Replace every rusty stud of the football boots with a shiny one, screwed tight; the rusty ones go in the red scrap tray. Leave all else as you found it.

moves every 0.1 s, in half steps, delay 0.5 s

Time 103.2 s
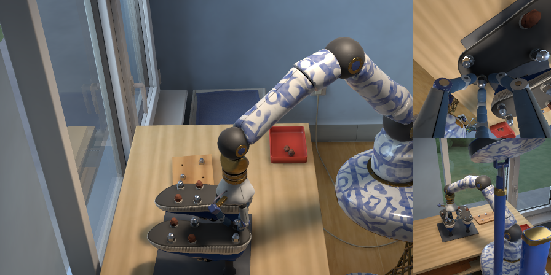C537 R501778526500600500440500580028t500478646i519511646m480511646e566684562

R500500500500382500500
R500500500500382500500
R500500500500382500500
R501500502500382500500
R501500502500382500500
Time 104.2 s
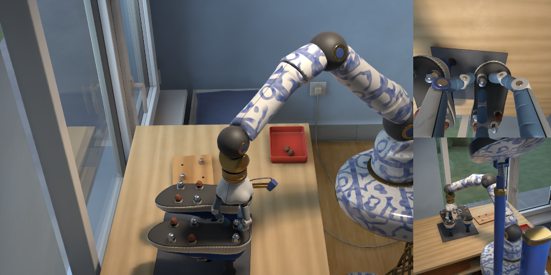C537 R501778526500600500470500404030t500477646i520511647m480512647e559687575

R500506500500380500500t500502500i498499500m502499500
R500504500500382500500t500504500i496498500m504497500
R500504500500390500500
R501502502498430501500t500504500i496497500m504497500
R500500500498474501500t500504500i496497500m505498500
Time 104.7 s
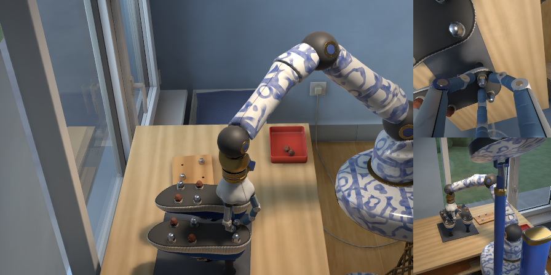C537 R501778526500600500563500422030t500477646i520511647m480512647e556690580

Rt500504500m504498500
Rt500500501i499499499m502499499
R500500500500510500500t500503499i494497497m506497497
R501500502500550500500t500507496i488494493m511493493
R500498500500592500500t500511494i484491491m515491491
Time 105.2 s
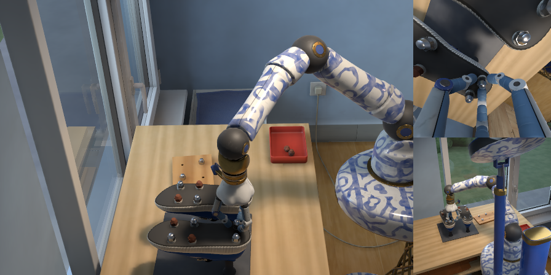C537 R501779526500600500600500509020t500482646i515509647m484509647e551695586

R500498500502614499500i484492491m516491491
R500498500501618497500t500510495i484492491m516490491
R498498501500618500500
R498496501500620500500
R500498500500620500500e515488480
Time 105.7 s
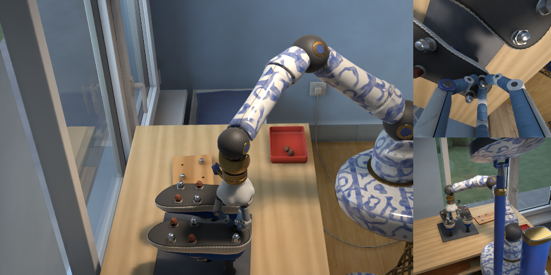C537 R502779526500600500600500494014t500485646i513507646m487508646e552694585

R498498501500618500500
R498498501500618500500
R500498500499618498500i482493490m514490490
R500498500499618498500
R500498500502618499500
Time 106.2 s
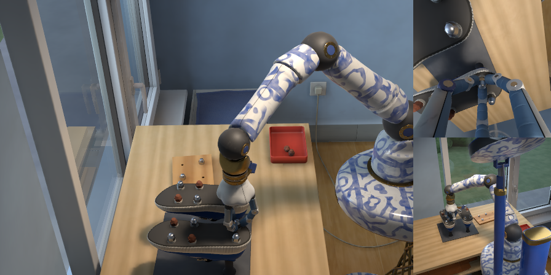C537 R501779526500600500531500405012t500486645i513506646m488507646e557688577

R500498500502618499500
R500498500500618500500
R500498500500618500500
R500498500500618500500
R500498500500618500500
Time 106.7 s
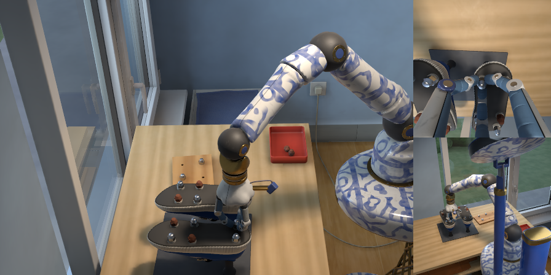C537 R501779526500600499438500421012t500485645i513506646m488507646e561686572

R500498500500618500500
R500498500500618500500
R500498500500618500500t500508496i488495493m512493493e510496484
R500498500500618500500t500503499i496498498m504498498
R500498500500618500500t500499500i501500500m500501500
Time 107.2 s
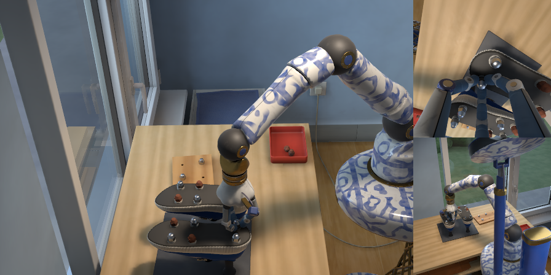C537 R501779526500600500402500519012t500485645i512506645m487506646e564684565

R500498500500620500500t500499500m499500500
R500498500500604500500t500498500i501501500m499500500
R500496500500520500500t500498500i502501500m498500500
R500494500501432502500t500495500i505504500m496501500
R501494502501388502500i506504500m495502499
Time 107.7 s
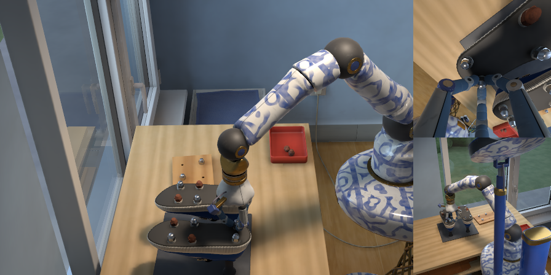C537 R501779526500600500472500596013t500485646i512506646m487507646e567684559

R501494502500380500500i504504500m496502500
R500496500500378500500t500498501
R500498500500378500500m499501501
R500500500500378500500
R500500500500380500500
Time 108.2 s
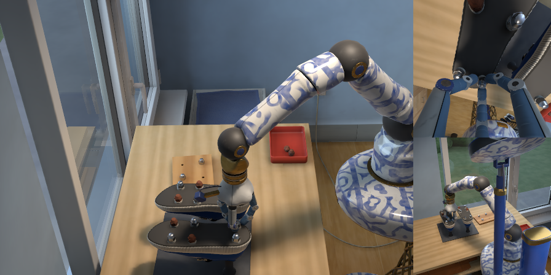C537 R501779526500600500512500599020t500481646i516508646m484509646e569683557

R500500500500378500500i500500501
R500500500500380500500
R500500500500380500500e483508530
R501500502500380500500
R501500502500378500500
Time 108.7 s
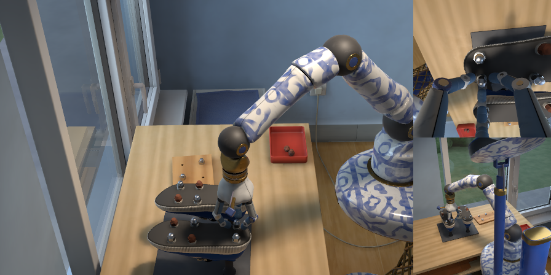C537 R501778526500600500410500544030t500477647i520512646m480511647e565684564

R500498500500380500500
R500500500500380500500
R500500500500380500500
R500500500498380501500
R500500500498380501500
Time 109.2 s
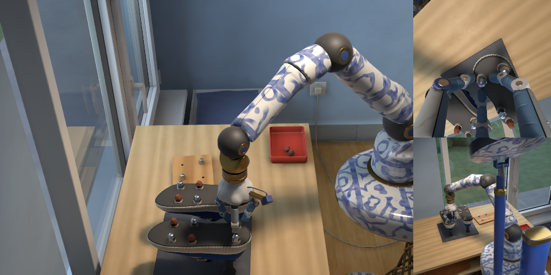C537 R501778526500600500415500448030t500477647i520512647m480511647e562685570

R501500502500378500500
R501502502501380502500
R500504500501380502500e479522530
R500506500500380500500t500503500i497498500m503499500
R500504500500378500500t500506500i495497500m505497500
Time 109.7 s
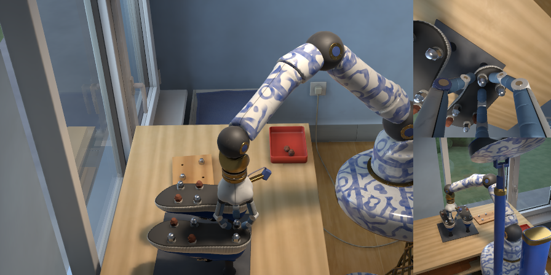C537 R501778526500600500520500402030t500477647i520512647m480511647e557688578

R502502499498388501500
R502502499498430501500t500506500i495497500m505497500
R500502500500474500500t500502499i497498499m503498499
R500500500t500506497i492495496m508496496
Rt500511495i486492492m514492492
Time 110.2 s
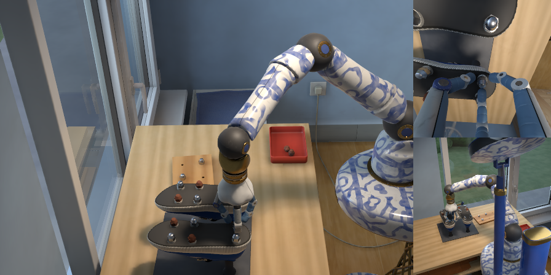C537 R501779526500600500597500476027t500479647i518511647m481511647e552694585

R501498502500510500500t500509496i488493493m512493494
R500498500500550500500m511494494
R500498500500594500500
R500498500500616500500t500509495i488493493m512493493
R500498500500622500500t500510495i486492492m513492492
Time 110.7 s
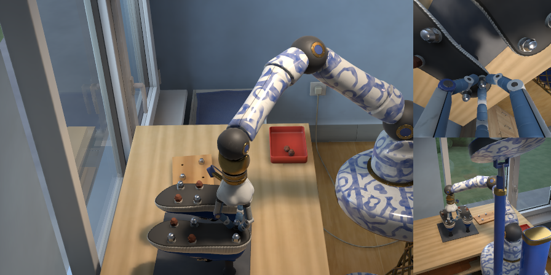C537 R501779526500600500598500519015t500485646i514508647m486508646e551696586

R500498500500622500500t500512494i485491491m515491491
R500498500499620498500i484490490
R500498500499620498500
R500498500502620499500
R500498500502622499500e512490479
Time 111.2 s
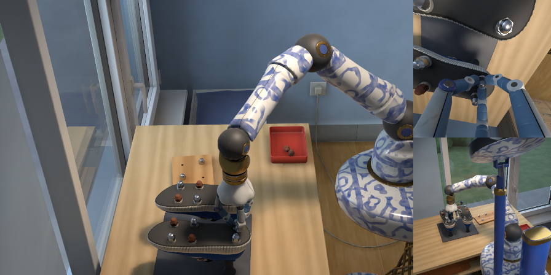C537 R501779526500600500592500462013t500486646i513508646m487507646e553692583

R498498501500622500500
R498498501500620500500
R500498500500620500500
R498498501500620500500
R500498500500622500500
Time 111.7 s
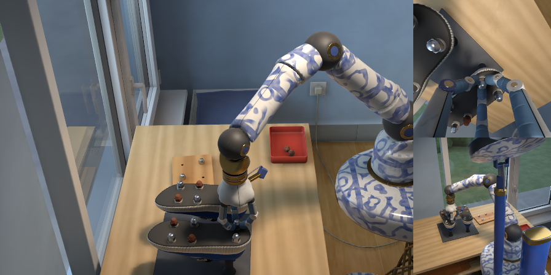C537 R502780526500600500506500400013t500486646i513507646m487507646e558688576

R500498500500622500500
R498498501500622500500
R498498501500620500500
R498498501500620500500
R500498500500620500500
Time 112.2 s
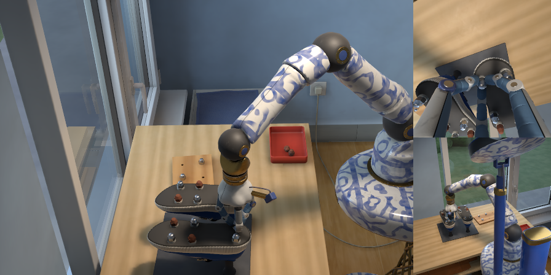C537 R502780526500600500408500460013t500486646i513507646m487507646e563685568

R500498500500620500500t500510495i489493493m512494493
R500498500500620500500t500503499i496497498m504498498
R500498500500620500500t500499500i501500500m499500500
R500498500500620500500t500499500i501500500m499500500
R500498500500604500500t500498500i502501500m499501500e508500485
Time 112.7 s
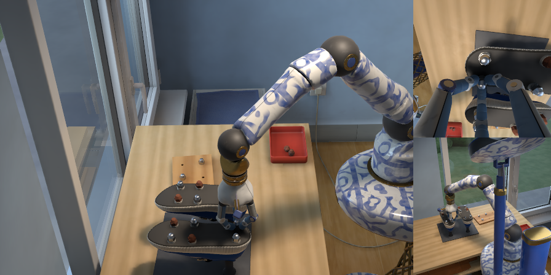C537 R501780526500600500418500557013t500485646i512507646m487506646e565684562

R500496500501524502500t500498500i502501500m499501500
R500496500501440502500t500495500i505503500m496502500
R500494500500398500500t500495500i505503500m495503500
R501494502500388500500m497502500
R501496502500388500500
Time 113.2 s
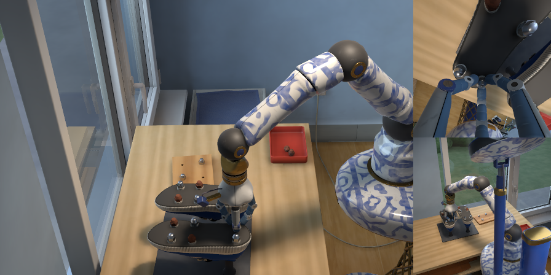C537 R501779526500600500516500599017t500484646i514508646m485508646e569684556

R500498500500390500500
R500500500500390500500
R500500500500388500500
R500500500500388500500
R498500501500390500500
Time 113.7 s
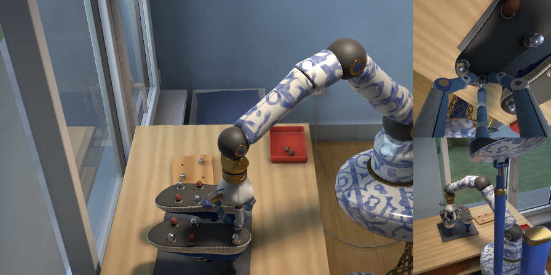C537 R501778526500600500464500593029t500478646i519511646m480511646e567683560

R501500502500390500500
R501500502500390500500
R500500500500388500500
R500502500500390500500e484510527
R500504500500390500500
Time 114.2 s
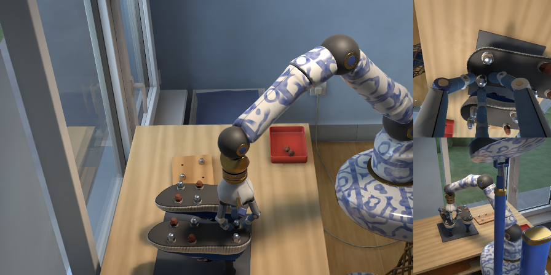C537 R501778526500600500404500528029t500477646i520511646m480511646e565684564

R500506500500390500500t500503500i498499500m502499500
R500504500498390501500t500505500i496498500m504498500
R500502500498396501500m504498500
R501500502500436500500t500505500i496498500m504498500
R500500500500478500500t500504500i496498500m504498500
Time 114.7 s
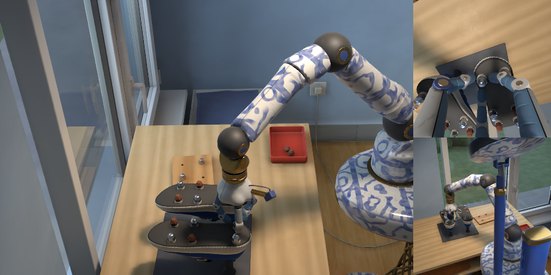C537 R501779526500600500434500425029t500477646i520511646m480511646e561686572

R500500500500496500500t500501499i499499499m502499499
Rt500505497i492496496m507496496
Rt500509495i488493493m512493493
R500500500500508500500t500508497i490494495m509495495
R500498500500546500500t500511496i485491492m514492493
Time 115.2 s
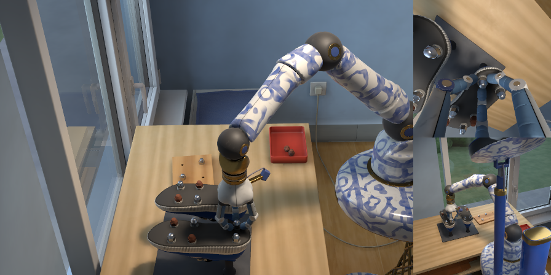C537 R501779526500600500506500400020t500483646i516509646m484509646e558688576

R500498500500586500500t500514493i481489488m518490489
R502498499500606500500t500515492i479489487m518489488
R500500500500608500500t500517490i477488485m520487486
R500498500500608500500t500519489i475487483m522486484
R499498498500608500500i474487482m523486483
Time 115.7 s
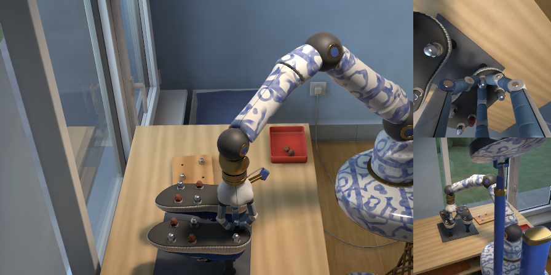C537 R501780526500600500506500400013t500486645i514508645m488507645e558688576

R499498498500608500500
R500498500500610500500t500520488e508496483
R500498500500610500500
R498498501500608500500
R497498499500610500500
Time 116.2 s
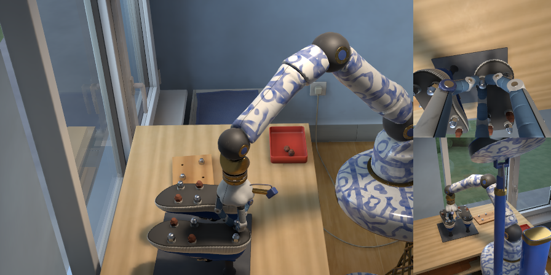C537 R501780526500600500425500434011t500487645i513507645m489507645e562685570

R497500499500610500500
R498500501500610500500
R498498501500608500500
R498498501500608500500
R498500501500604500500
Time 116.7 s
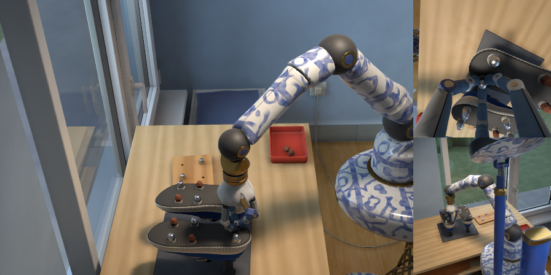C537 R502780526500600500407500537011t500487645i513507645m489507645e565684563

R498500501500586500500
R499498503500562500500
R497498504501550502500i473488481m523484482
R497500504501548502500
R497500504500548500500
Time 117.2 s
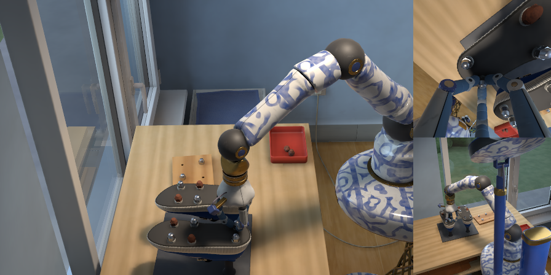C537 R502780526500600500483500598011t500487645i513507645m489507645e568684558

R497500504502546499500t500520488i472490481m521482483
R497500504502536499500
R497500504500524500500i471492481m520481483
R498500505500518500500
R498500501500500500500
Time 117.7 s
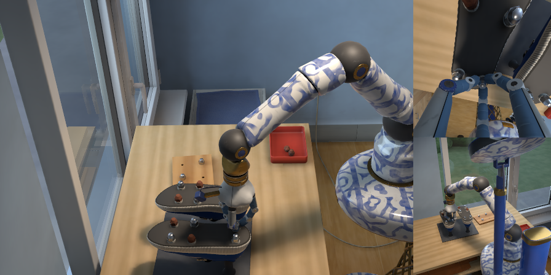C537 R502780526500600500537501593011t500487645i514505645m490508645e570684555

Ri469494481m518478483
R499500503
hold
Rt501520488i469495481m518477483
Rt501519489i471492482m519481484
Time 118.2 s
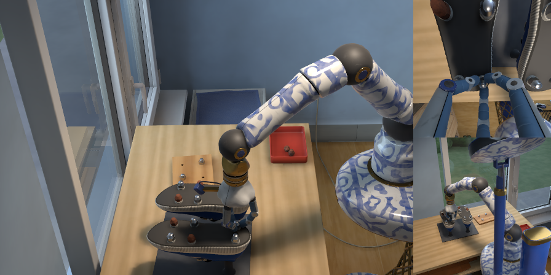C537 R502780525500600500559500581012t500487645i515504645m491510645e570684553

R499500503500490500500t500509496i487496494m508491495
R499500503502480499500t500499500i500500501m500500501
R501500502502482499500t500499500i501500500m499500500
Rt500499499i501501499m499501499
R499492503500506500500t500499499i501501499m499501499
R498478501500518500500t500497500i503502500m497502500
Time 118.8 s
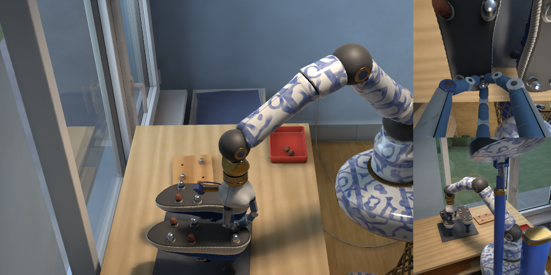C537 R502780525500600500556501583012t500487645i515504645m491509645e570684553

R489462496500508500500t500494501i503504501m493502501
R476452491499484498500t500494501i502505501m493501501
R449460482499470498500
R420478471500466500500i501503500
R409496465500466500500m498500500
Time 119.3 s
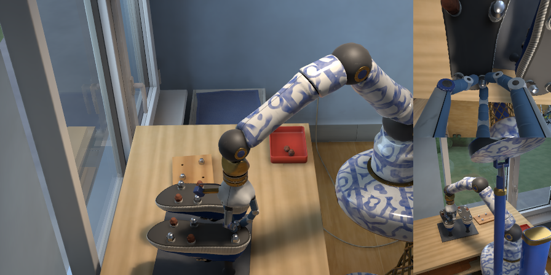C537 R501778526500600500551500586017t500483645i517505645m489511645e571684554

R412504468500464500500
R429506476500464500500
R447510481499466503500
R465510487499476503500
R484506494498486501500
